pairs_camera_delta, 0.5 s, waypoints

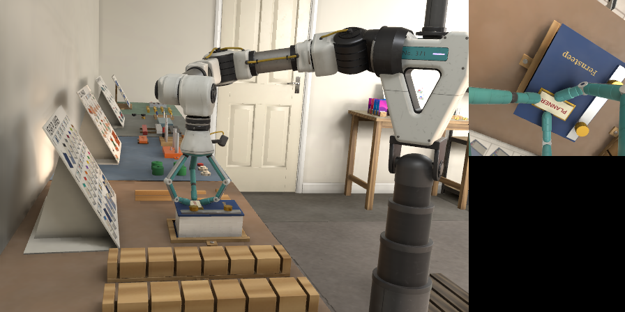R -97 135 1229, -5 98 19, 19 20 -96, 26, tips 0 -17 167, 17 10 168, -19 11 168. Base. Camera 1222, 6 -98 -19

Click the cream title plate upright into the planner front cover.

position x=+0 y=-4 z=-1 rotation rx=+0.2 ry=-0.1 rz=+0.5 grip=-15 thumb thumb_x=+0 thumb_y=+1 thumb_z=-1 index index_x=-4 index_y=-2 index_z=-2 middle middle_x=+4 middle_y=-3 middle_z=-2 | base forward=+0 left=+0 turn_left=+0.0
